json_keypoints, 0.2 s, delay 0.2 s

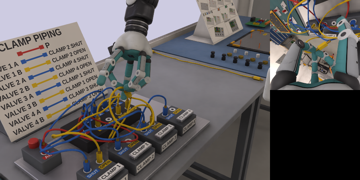R 459 331 211, -23 57 -79, -93 -36 1, 1, tips 0 -8 134, 89 -29 145, 5 8 133, -6 7 133, -89 -29 145. Base. Camera -2 843 558, 57 -69 -45, -77 -64 -1
{"arm": {"points": [486.7, 262.8, 306.2, 469.5, 335.1, 211.4, 449.5, 327.3, 211.5], "thumb": [0.0, -8.1, 133.9], "index": [89.3, -29.4, 145.1], "middle": [4.7, 7.6, 132.7], "ring": [-6.2, 6.7, 133.2], "little": [-88.7, -28.8, 145.0]}, "base": [0.0, 0.0, 0.000]}

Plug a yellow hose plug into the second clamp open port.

{"arm": {"points": [484.0, 263.9, 224.8, 467.8, 336.6, 130.2, 449.1, 329.6, 130.1], "thumb": [0.0, 3.9, 123.7], "index": [89.6, -28.9, 144.3], "middle": [-1.1, -1.4, 124.8], "ring": [1.4, -2.4, 124.5], "little": [-88.8, -28.9, 144.9]}, "base": [0.0, 0.1, 0.000]}
